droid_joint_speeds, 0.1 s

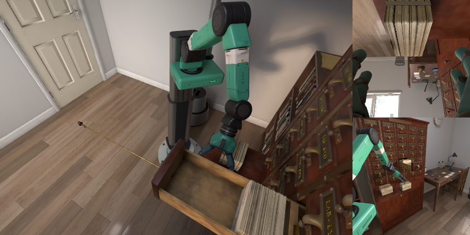R joints 1 45 104 -88 27 35, 664 -119 1029, 45 -46 -77, 71 70 0, 125, tips 18 -71 146, 18 70 147, -18 70 146, -18 -72 147. Torso joints 920. Camera 913 -352 1637, -66 21 -73, 27 96 3

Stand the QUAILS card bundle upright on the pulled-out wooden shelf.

[-0.11, -0.51, 0.59, -0.05, 0.06, 0.16, 0.02, 0.000, 0.000, 0.000, 0.000, 0.000, 0.000, 0.000, 0.000, 0.000, 0.000, 0.000, 0.000, 0.000]
